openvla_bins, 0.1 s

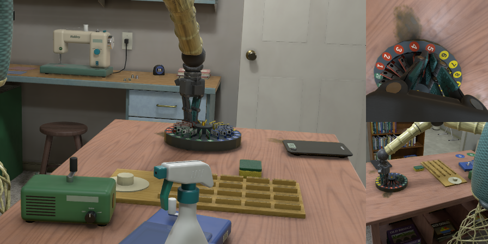R 29 -15 2146, -4 98 21, 89 -6 46, 8. Base. Camera 1271, 4 -98 -21

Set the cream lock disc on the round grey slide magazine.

126 119 118 128 123 127 20 128 128 128
